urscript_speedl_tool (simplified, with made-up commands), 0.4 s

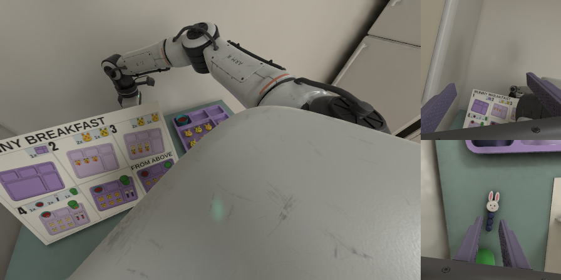R -295 450 461, 0 100 0, 28 0 -96, 30. L -209 102 -369, -42 -24 88, 88 -37 31, 128. Base. Head -58 50. Camera 1349, 0 77 64, 100 0 0

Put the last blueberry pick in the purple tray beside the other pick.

right: speedl(in_tool([0.000, 0.001, 0.069, 0.00, 0.00, -0.02]), a=5)
right: rq_move(196)
left: speedl(in_tool([0.000, 0.000, 0.000, 0.00, 0.00, 0.00]), a=5)
left: rq_move(0)
set_base([0.000, 0.000, 0.000])
set_head([0.00, 0.00])
